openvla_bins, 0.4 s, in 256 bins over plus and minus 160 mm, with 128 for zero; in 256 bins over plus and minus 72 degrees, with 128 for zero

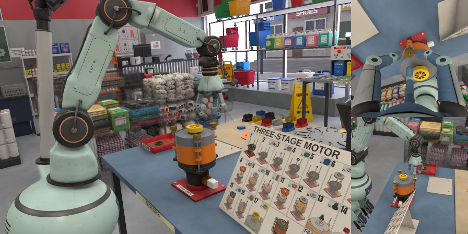R 140 -10 1059, 8 97 24, -39 25 -89, 38, tips 0 -27 147, 23 13 146, -23 14 147. Base. Camera 1327, -8 -97 -24

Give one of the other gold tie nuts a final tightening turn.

88 110 107 128 128 128 180 128 107 128 146 139 128 110 138 128 128 128 128
